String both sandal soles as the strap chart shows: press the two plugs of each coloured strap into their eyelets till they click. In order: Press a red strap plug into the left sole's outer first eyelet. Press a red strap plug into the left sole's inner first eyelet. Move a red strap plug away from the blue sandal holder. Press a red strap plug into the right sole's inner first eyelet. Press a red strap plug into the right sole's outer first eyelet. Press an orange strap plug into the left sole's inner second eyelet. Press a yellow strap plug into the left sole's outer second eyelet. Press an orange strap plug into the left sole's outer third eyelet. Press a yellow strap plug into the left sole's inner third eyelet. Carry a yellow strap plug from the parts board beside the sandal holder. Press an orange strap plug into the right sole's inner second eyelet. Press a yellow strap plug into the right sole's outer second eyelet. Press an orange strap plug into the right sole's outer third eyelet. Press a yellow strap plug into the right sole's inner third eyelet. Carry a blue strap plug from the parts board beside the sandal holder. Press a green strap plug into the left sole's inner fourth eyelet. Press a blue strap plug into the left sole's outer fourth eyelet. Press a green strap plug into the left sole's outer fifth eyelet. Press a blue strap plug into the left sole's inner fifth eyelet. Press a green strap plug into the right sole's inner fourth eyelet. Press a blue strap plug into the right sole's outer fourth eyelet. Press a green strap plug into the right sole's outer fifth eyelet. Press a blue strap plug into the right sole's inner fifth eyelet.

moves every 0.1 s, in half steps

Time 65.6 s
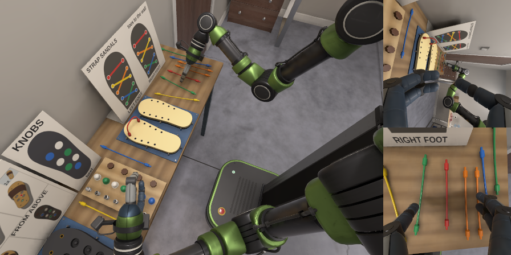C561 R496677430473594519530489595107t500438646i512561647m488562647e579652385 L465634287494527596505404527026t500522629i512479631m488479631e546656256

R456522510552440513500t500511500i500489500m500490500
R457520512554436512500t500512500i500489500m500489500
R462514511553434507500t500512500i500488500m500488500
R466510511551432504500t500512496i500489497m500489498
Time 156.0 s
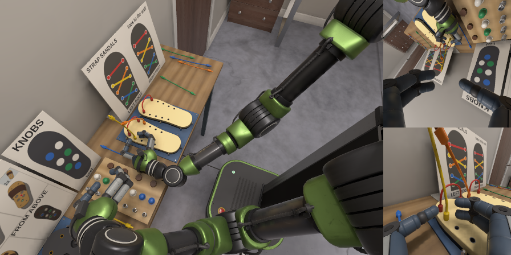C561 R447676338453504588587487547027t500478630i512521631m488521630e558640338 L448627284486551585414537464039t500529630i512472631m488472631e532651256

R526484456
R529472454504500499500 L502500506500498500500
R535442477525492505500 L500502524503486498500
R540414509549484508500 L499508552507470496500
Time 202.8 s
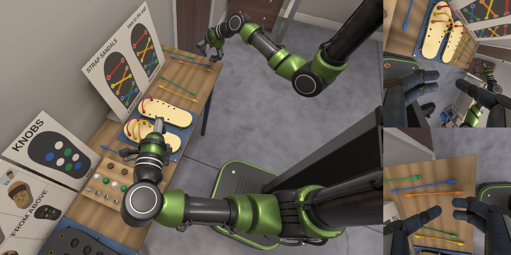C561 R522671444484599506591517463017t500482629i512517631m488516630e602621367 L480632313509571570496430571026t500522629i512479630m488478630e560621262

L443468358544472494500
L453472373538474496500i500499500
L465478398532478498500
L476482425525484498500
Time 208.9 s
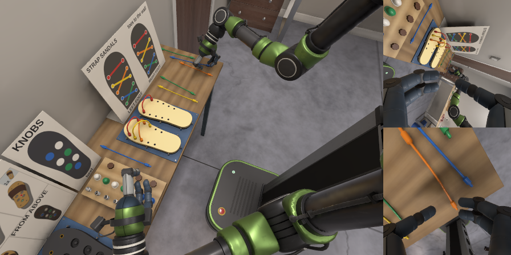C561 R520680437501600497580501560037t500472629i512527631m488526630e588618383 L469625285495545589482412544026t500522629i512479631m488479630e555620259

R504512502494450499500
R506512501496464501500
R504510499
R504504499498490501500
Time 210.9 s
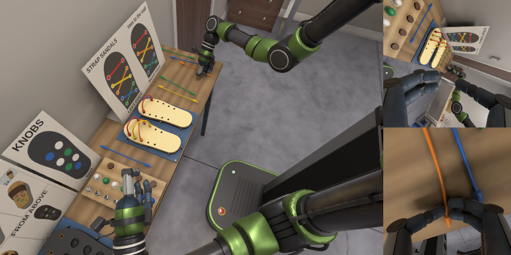C561 R521691438506600499561497579003t500489628i512509631m488510631e583615389 L469625285495545589482412544026t500522629i512479631m488479630e555620259

R504490499t500504501i500495500m500495500
R504476499t500504501i500495500m500495500
R502462499t500505500i500494500m500500499
R502448499t500501499i500494499m500501499
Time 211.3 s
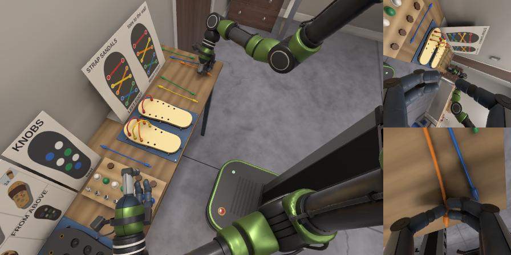C561 R521687438506600499561497579000t500491631i512507633m488508632e584616388 L469625285495545589482412544026t500522629i512479631m488479630e555620259

R502444499i500493498
R503458498t500504497i500497497m500495498
R502476499i500497497
hold
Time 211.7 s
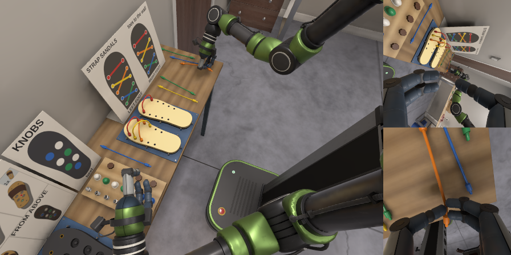C561 R521681438506600499561497579000t500491630i512506632m488507631e584616387 L469625285495545589482412544026t500522629i512479631m488479630e555620259

hold
hold
hold
R493476497503498508500
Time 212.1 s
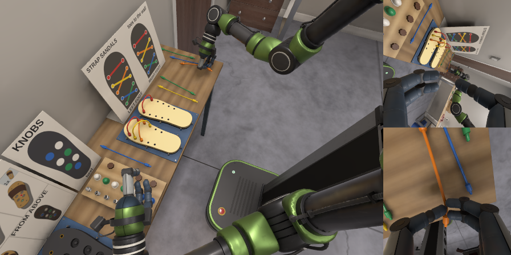C561 R521681438506600499561497579000t500491630i512506632m488507631e584616387 L469625285495545589482412544026t500522629i512479631m488479630e555620259

R479452495507496517500t500505497
R452430482516488538500
R426426465521482553500m500496498
R408426449525476563500
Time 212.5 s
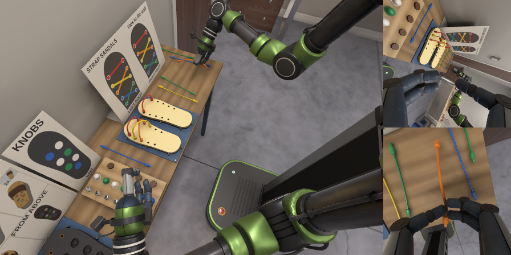C561 R511670435484598508555502583000t500491630i512506632m488507631e588618382 L469625285495545589482412544026t500522629i512479631m488479630e555620259

R400426437526474564500t500506497i500495497
R400428430524472561500m500496498
R402428426525472558500t500507496i500494496m500495497
R405428427522472555500
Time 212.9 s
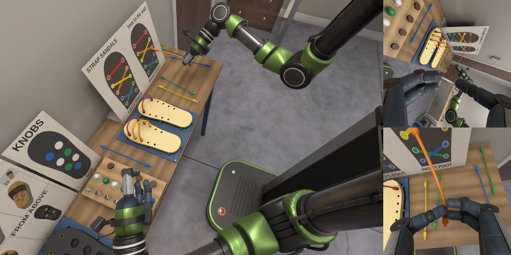C561 R495659425454587516542506591000t500491630i512506632m488506631e592620375 L469625285495545589482412544026t500522629i512479631m488479630e555620259

R405428427523472552500t500507496
R399428433522474550500
R397432440522476548500
R400444452517480539500
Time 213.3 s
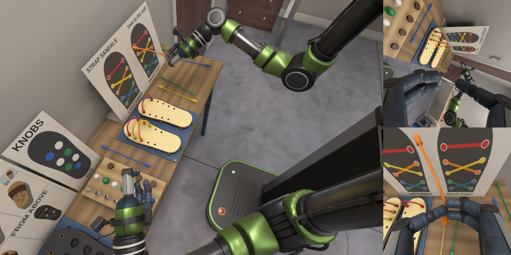C561 R475645412426565517524502597000t500492630i512506632m488506631e593620372 L469625285495545589482412544026t500522629i512479631m488479630e555620259

R411456464514484532500
R431468477507488522500
R450478483506492516500
R472486490
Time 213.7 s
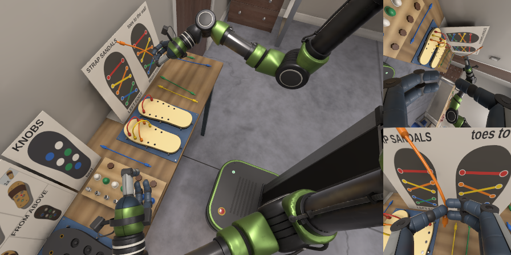C561 R463640408417554515517500598000t500492630i512506631m488506631e587619374 L468626285495545589482412544026t500522629i512479631m488479630e555620259

hold
hold
hold
hold
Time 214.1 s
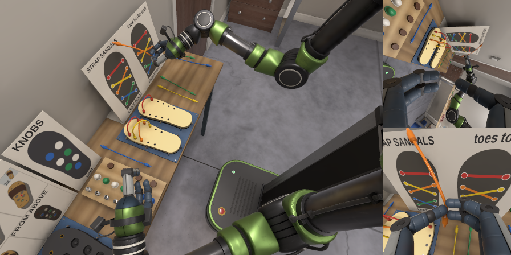C561 R462639407417553515517499599000t500492630i512506631m488506631e586619374 L469625285495545589482412544026t500522629i512479631m488479630e555620259

hold
R503502501 L502502499
R503512501e498512501 L502512499e499512498
R503526501e498526501 L502526499e499528498
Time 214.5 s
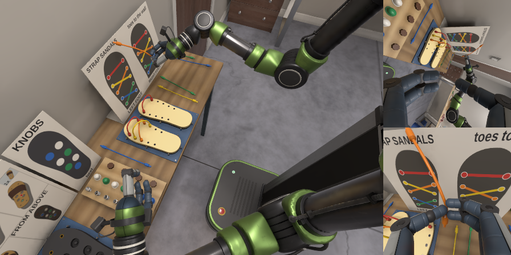C561 R462641407417553515517499599000t500492630i512506631m488506631e586619374 L468627285495545589482412544026t500522629i512479631m488479630e555621259

R503542501e498542501 L503542501e500544500
R503556501e498550501 L503556501e500550500
R502562499e498552501 L503562501e500552500
R502560499e498552501 L503560501e500552500
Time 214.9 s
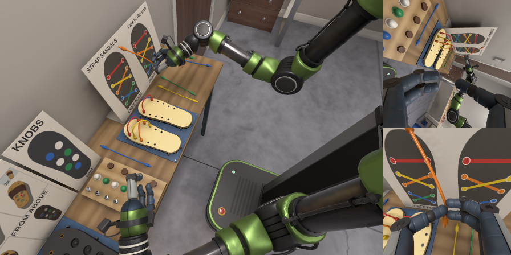C561 R462650407417554515517499599000t500492630i512506631m488506631e586627374 L469636285495545589482412544026t500522629i512479631m488479630e555628259

R502552499e498552501 L503554501e499552498
R503550501e498552501 L503550501e497552499
R503550501e498552501 L502550499e497552499
R503550501e498552501 L502550499e497552499
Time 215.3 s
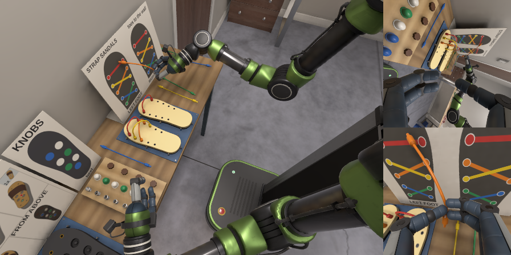C561 R462659407417554515517499599000t500492630i512506631m488506631e587636374 L469645285495545589482412544026t500522629i512479631m488479630e555637259

R502548499e498552501 L502548499e497552499
R502548499e498552501 L503548501e500552500
R502550499e498552501 L503550501e500552500
R503550501e498552501 L503550501e500552500
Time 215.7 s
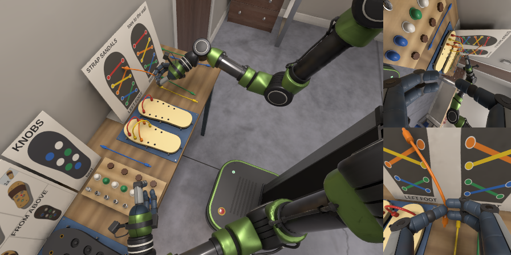C561 R462668407417554515517499599000t500492630i512506631m488506631e587645374 L469654285495545589482412544026t500522629i512479631m488479630e555646259

R503548501e497552502 L502548499e497552499
R503538501e497552502 L502538499e497552499
R503524501e497538502 L502524499e497538499
Rt500506496i500495497m500496498
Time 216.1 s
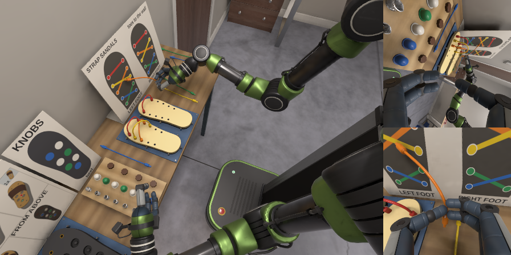C561 R462674407417553515517499599000t500492630i512506631m488506631e586653374 L469660285495545589482412544026t500522629i512479631m488479630e555655259

Rt500504498i500496498m500497499
R502500499i500497498
hold
hold
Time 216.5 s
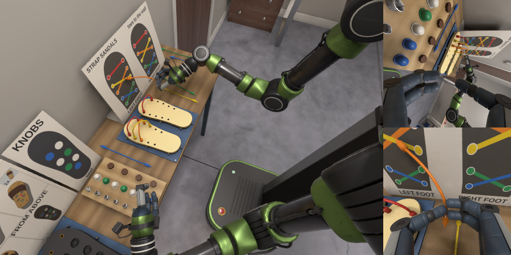C561 R462674407417553515517499599000t500491630i512506631m488507631e586654374 L469660285495545589482412544026t500522629i512479631m488479630e555655259

hold
hold
hold
hold
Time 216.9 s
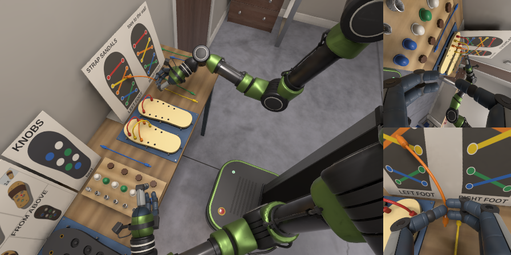C561 R462675407417553515517499599000t500491630i512506631m488507631e586654374 L469661285495545589482412544026t500522629i512479631m488479630e555655259

hold
hold
hold
hold
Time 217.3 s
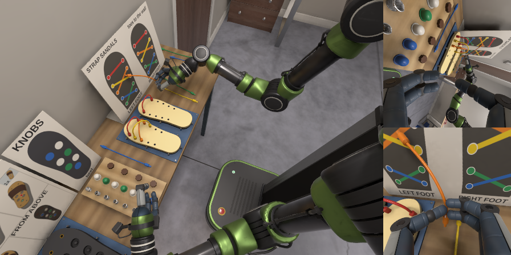C561 R462675407417553515517499599000t500491630i512506631m488507631e586654374 L469661285495545589482412544026t500522629i512479631m488479630e555655259

hold
hold
hold
hold
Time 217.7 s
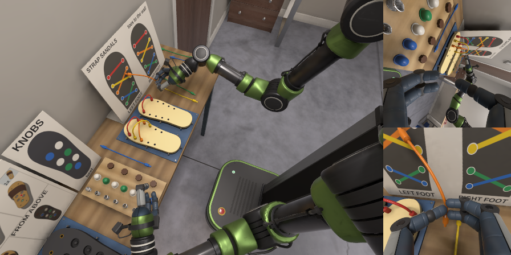C561 R462675407417553515517499599000t500491630i512506631m488507631e586654374 L469661285495545589482412544026t500522629i512479631m488479630e555655259

R507486486501498504500
R512476468501496509500
R516474431506494520500
R515480401511492531500
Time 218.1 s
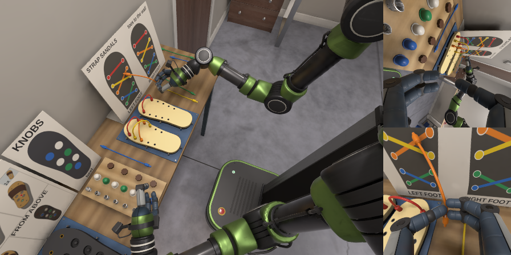C561 R463672403414550514515499599000t500491630i512506631m488507631e590654372 L469661285495545589482412544026t500522629i512479631m488479630e555655259

R509486381513490537500
R503488375513490537500i500496498
R486496379512492533500t500505497
R468502389513492527500m500496498 L501500502
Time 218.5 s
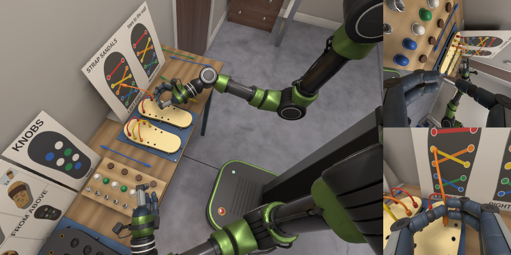C561 R463669382405530512511494599000t500491630i512506632m488507631e600656366 L469660285495545589482412544026t500522629i512479631m488479630e555655259

R456506414511494524500
R456510443510496518500
R470514470506498513500t500506496i500495497
R484516487t500504497i500496498m500497498
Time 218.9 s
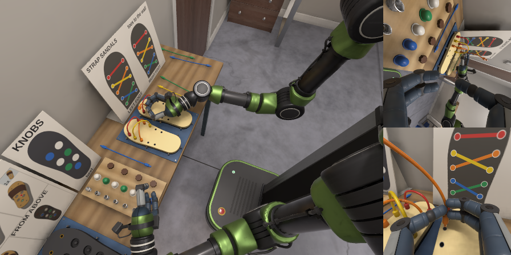C561 R455671370402518512510489599000t500491630i512506631m488506631e597656366 L468661285495545589482412544026t500522629i512479631m488479630e555655259

R498512497t500504498
hold
hold
hold
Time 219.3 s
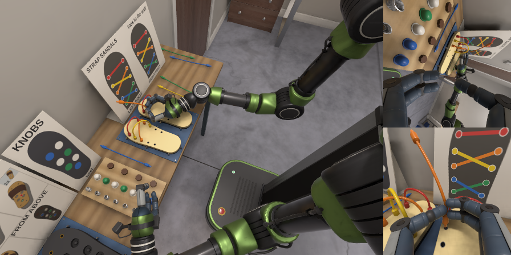C561 R455672370402517511510489599000t500491630i512506632m488506631e597656366 L469661285495545589482412544026t500522629i512479631m488479630e555655259

hold
hold
hold
hold
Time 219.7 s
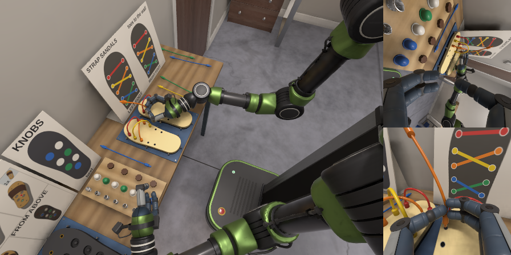C561 R455672370402517511509489599000t500491630i512506632m488506631e597656366 L469661285495545589482412544026t500522629i512479631m488479630e555655259

hold
hold
hold
hold
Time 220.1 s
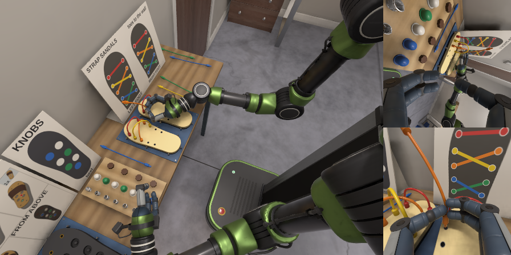C561 R455672370402517511509489599000t500491630i512506631m488506631e597656366 L469661285495545589482412544026t500522629i512479631m488479630e555655259

hold
hold
hold
hold
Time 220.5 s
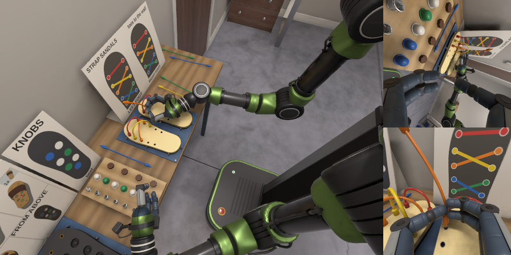C561 R455672370402517511509489599000t500491630i512506631m488506631e597656366 L469661285495545589482412544026t500522629i512479631m488479630e555655259

R501502502
R501504502
R499506503
R499506503
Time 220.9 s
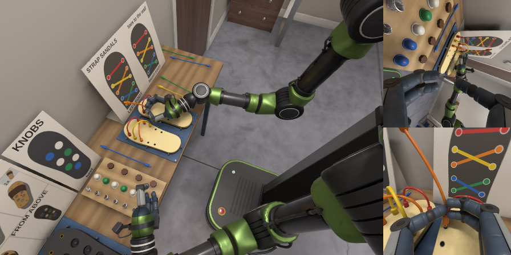C561 R455673370402517511509489599000t500491630i512506631m488507631e596656366 L469661285495545589482412544026t500522629i512479631m488479630e555655259

R501508502
R501508502
R503506501
R504504499
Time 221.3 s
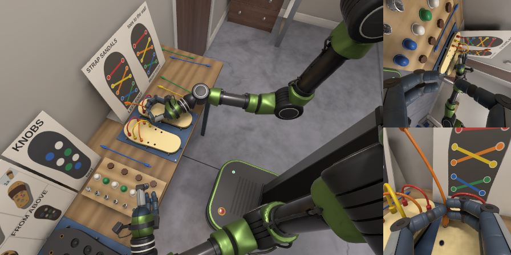C561 R455675370402517511509489599000t500491630i512506631m488507631e596655366 L469661285495545589482412544026t500522629i512479631m488479630e555655259

hold
R504502499
hold
Rt500505497
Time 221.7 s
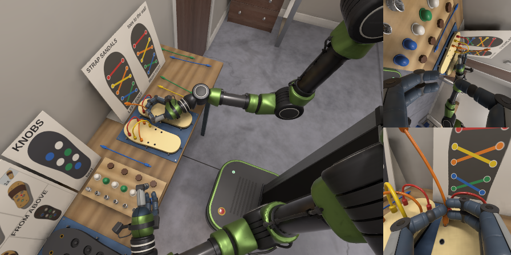C561 R455675370402517511509489599000t500491630i512506631m488507631e596655366 L469661285495545589482412544026t500522629i512479631m488479630e555655259

Rm500496498
Rt500506496i500495497
Rm500495497
Rt500507496
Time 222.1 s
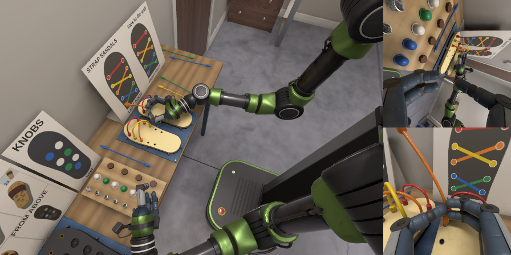C561 R455675370402517511509489599000t500491630i512506631m488507631e596656366 L469661285495545589482412544026t500522629i512479631m488479630e555655259

Ri500494497
hold
hold
hold
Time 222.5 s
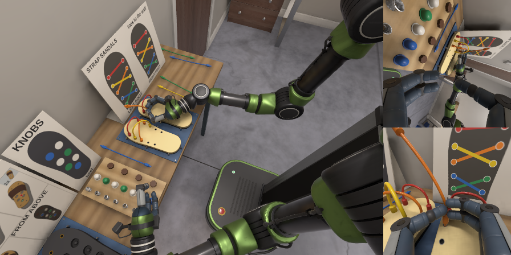C561 R455675370402517511509489599000t500492630i512506631m488507631e596656366 L469661285495545589482412544026t500522629i512479631m488479630e555655259

hold
hold
hold
hold
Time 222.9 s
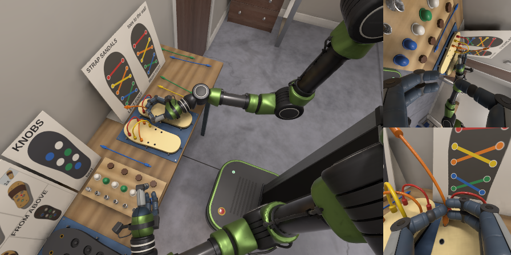C561 R455675370402517511509489599000t500492630i512506631m488507631e596656366 L469661285495545589482412544026t500522629i512479631m488479630e555655259

hold
R503502498t500509494i500492496m500492496
R506504498t500510493i500492495
R508506497
